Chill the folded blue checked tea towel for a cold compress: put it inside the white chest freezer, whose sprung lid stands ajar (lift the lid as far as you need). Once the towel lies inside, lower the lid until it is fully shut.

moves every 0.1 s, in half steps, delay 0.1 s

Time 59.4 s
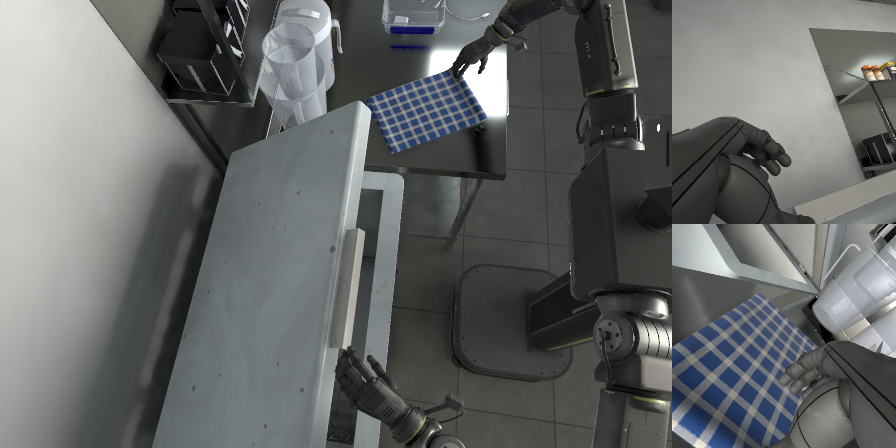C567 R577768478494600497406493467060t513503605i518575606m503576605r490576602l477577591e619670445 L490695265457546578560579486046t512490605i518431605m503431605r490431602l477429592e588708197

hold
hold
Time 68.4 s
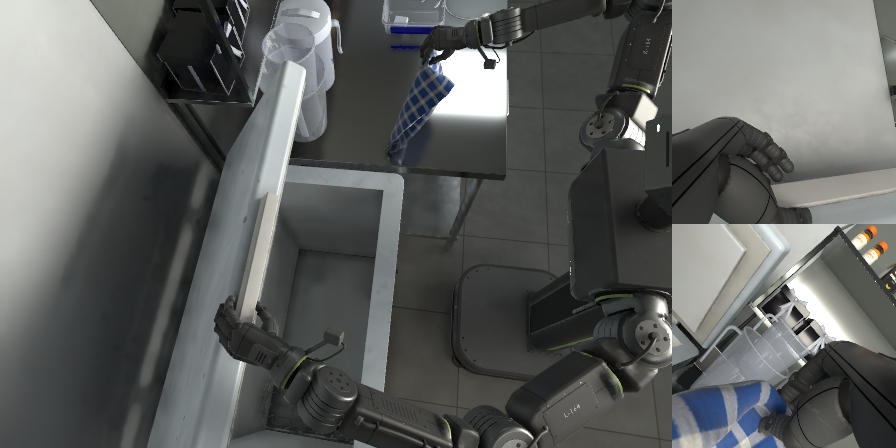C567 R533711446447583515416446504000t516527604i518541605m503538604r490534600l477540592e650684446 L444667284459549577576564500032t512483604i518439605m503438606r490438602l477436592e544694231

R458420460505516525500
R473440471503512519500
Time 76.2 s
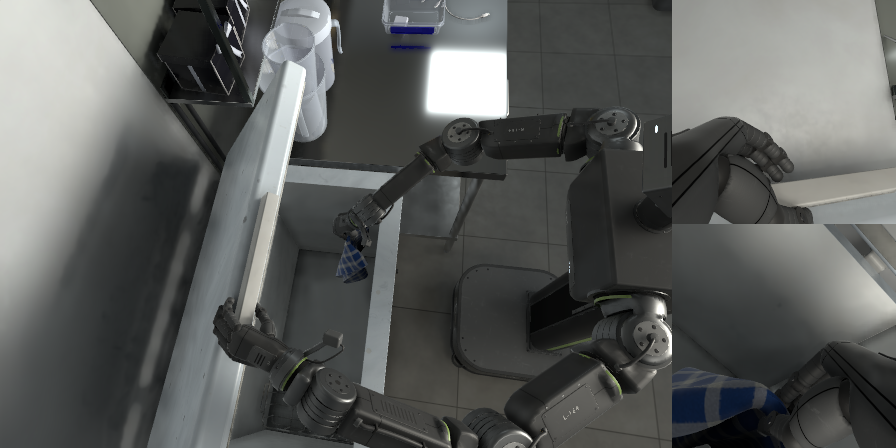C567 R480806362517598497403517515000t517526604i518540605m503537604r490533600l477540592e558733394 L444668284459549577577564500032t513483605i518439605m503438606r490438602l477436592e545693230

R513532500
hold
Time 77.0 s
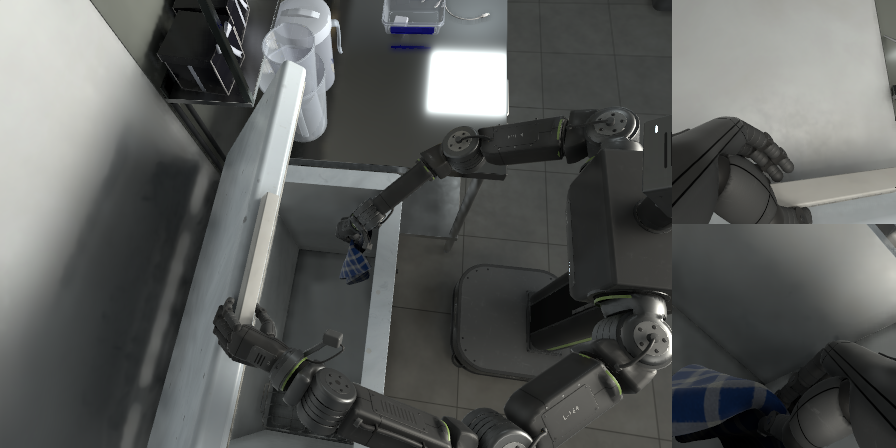C567 R481810362520598497403520515000t517526604i518540605m503537604r490533600l477540592e559734392 L444668284459549577577564500031t513483604i518439605m503438606r490438602l477436592e544694230

R504496502 Lt500499500
R505496503
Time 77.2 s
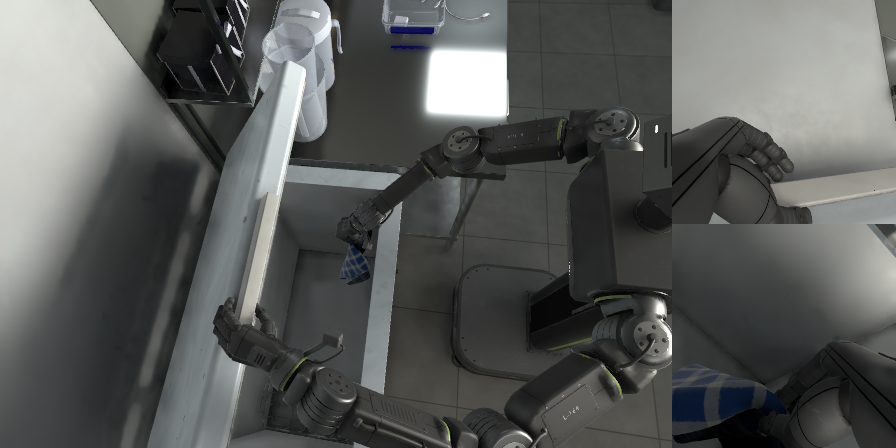C567 R481810362520598497403520515000t517526604i518540605m503537604r490533600l477540592e558734392 L444668284459549577577564500031t513483604i518439605m503438606r490438602l477436592e544694230

hold
hold
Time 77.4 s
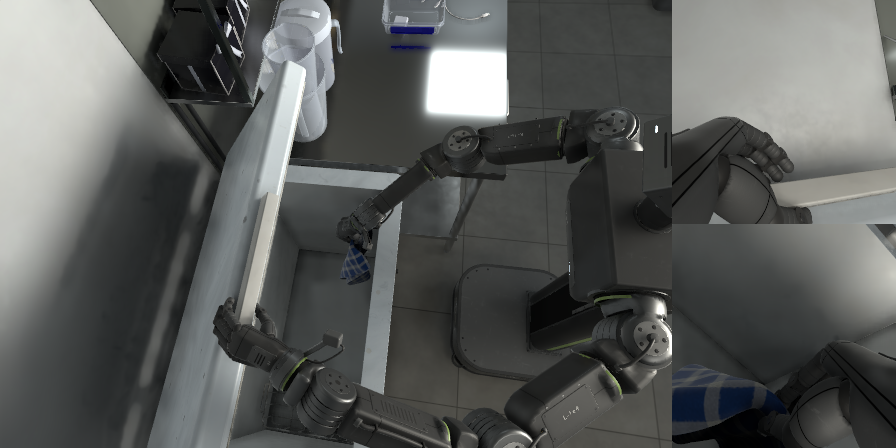C567 R481810362520598497403520515000t517526604i518540605m503537604r490533600l477540592e559734392 L444668284459549577577564500032t512483605i518439605m503438606r490438602l477436592e544694230

hold
hold
hold
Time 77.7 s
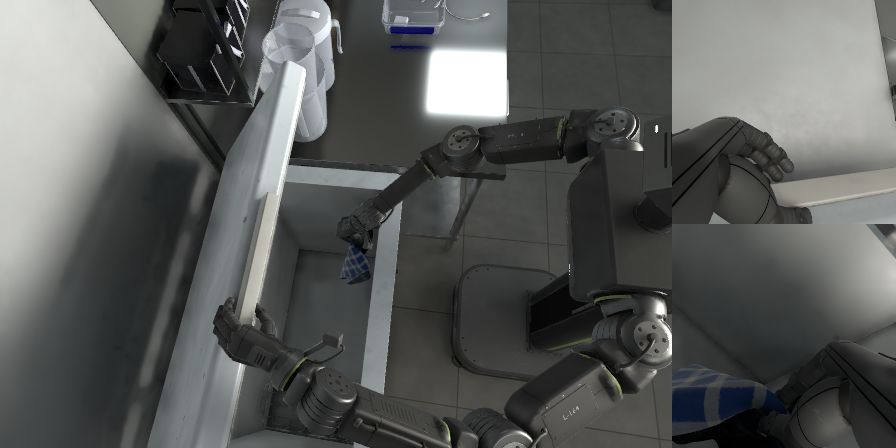C567 R481810362520598497403520515000t517526604i518540605m503537604r490533600l477540592e559734392 L444668284459549577577564500032t512483605i518439605m503438606r490438602l477436592e544694230

hold
Lt501499499
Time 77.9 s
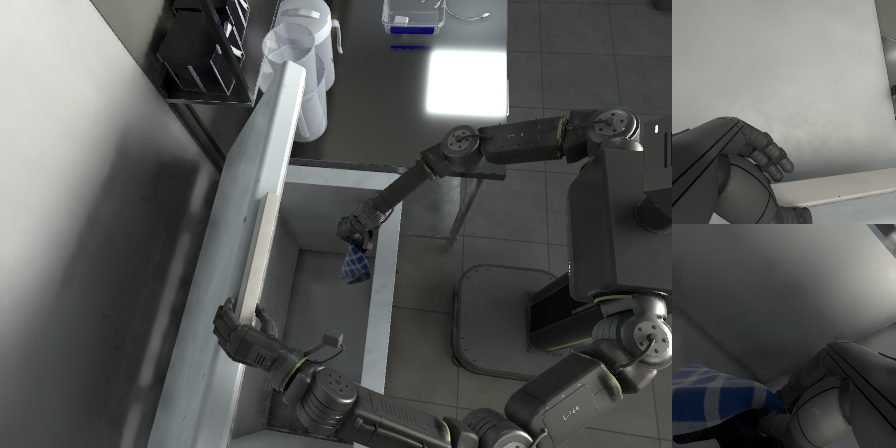C567 R481810362520598497403520515000t517526604i518540605m503537604r490533600l477540592e559734392 L444668284459549577577564500032t512483605i518439605m503438606r490438602l477436592e544694230

hold
Rt504548467i496475483m501490493r500502500l499503500
Rt500529487i499495496m500505499r498512502l498508501
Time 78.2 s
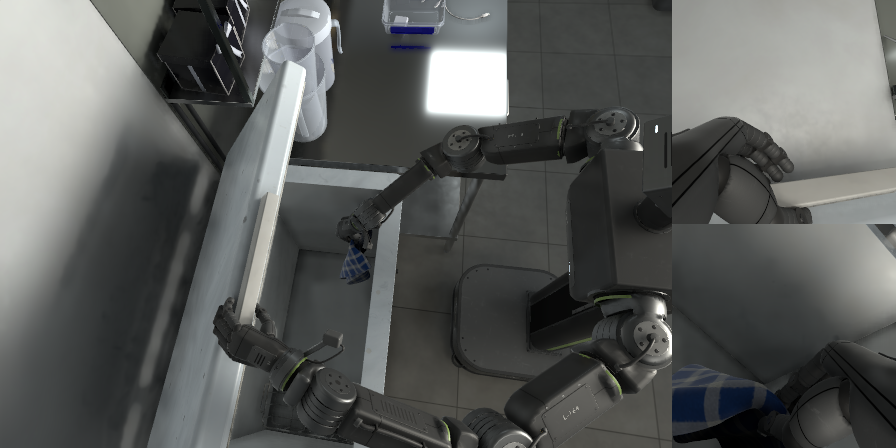C567 R481810362520598497403520515000t517526604i518540605m503537604r490533600l477540592e559734392 L444668284459549577577564500032t513483604i518439605m503438606r490438602l477436592e544694230

Rt497501499i500515501m500515501r499524504l499517501 Lt500499500
Rt496492501i500517500m500516501r499522502l500518500
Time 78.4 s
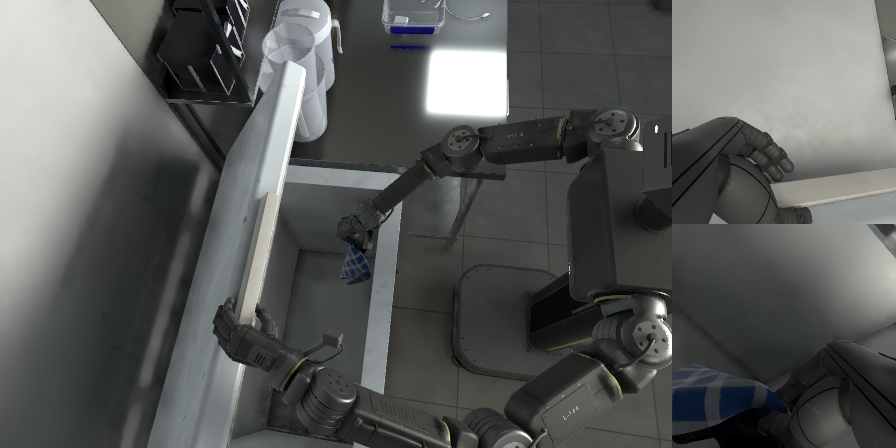C567 R481810362520598497403520515001t516529604i518544606m503542605r489540601l476545592e559734392 L444668284459549577577564500032t513483604i518439605m503438606r490438602l477436592e544694230

Rt496487501i500515499m500517500
Rt497488501i500510499r501506499l501506499 Lt500499501
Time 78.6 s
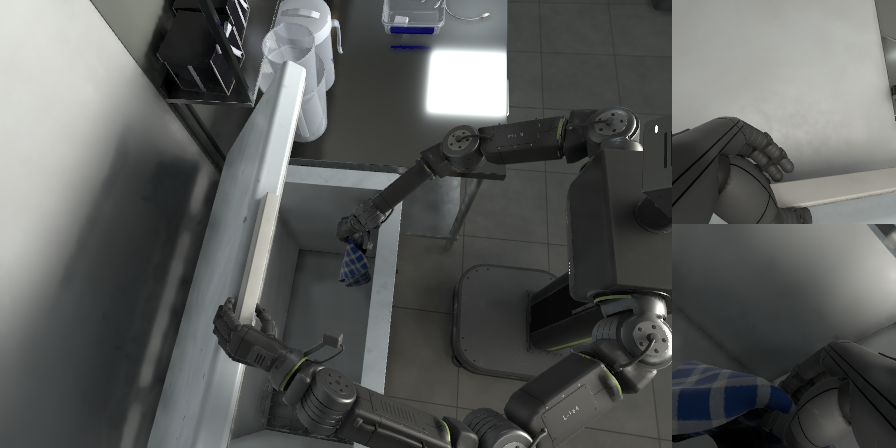C567 R481810362520598497403520515010t515529603i518552606m503550605r489553603l476554593e559734392 L444668284459549577577564500032t513483604i518439605m503438606r490438602l477436592e544694230

Rt499496500i500503500m500505500
Ri500499500m500499500
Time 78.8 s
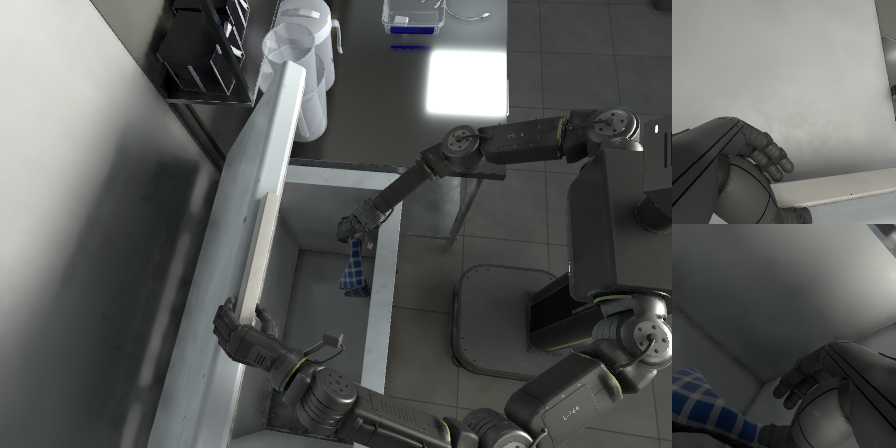C567 R481810362520598497403520515027t513520604i518560605m503559605r489558602l476560592e559734392 L444668284459549577577564500032t513483604i518439605m503438606r490438602l477436592e544694230

Rt501502500
Ri500498500
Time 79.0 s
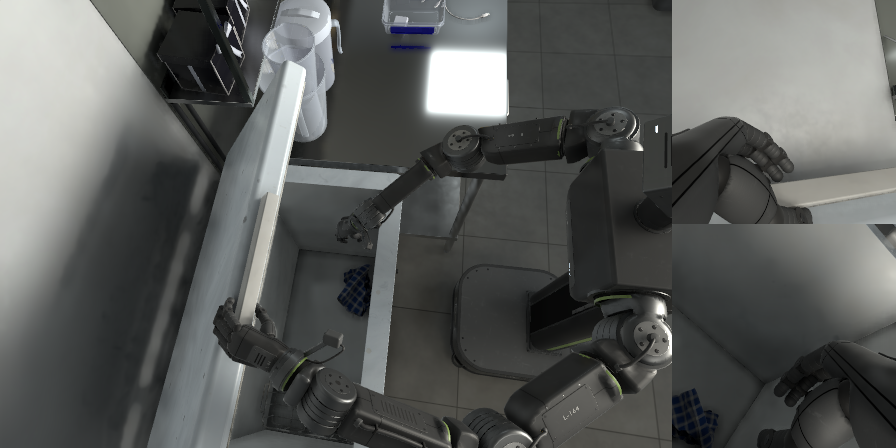C567 R481810362520598497403520515028t512519604i518560605m503560605r490559602l477560592e559734392 L444668283459549577577564500032t512483605i518439605m503438606r490438602l477436592e545694230

Rt500501500
hold
